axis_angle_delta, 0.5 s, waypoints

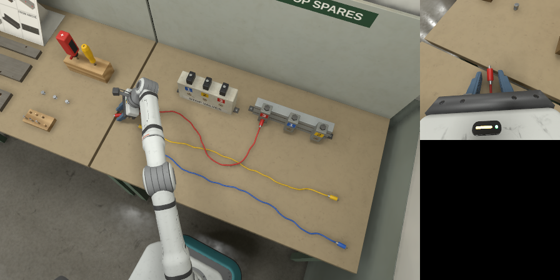R 529 571 18, -40 53 -75, 81 59 -1, 36. Camera 185 -40 1250, 31 17 -93, 46 -89 0

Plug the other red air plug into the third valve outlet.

position: 0.0 0.0 -0.1; gripper: 0.0
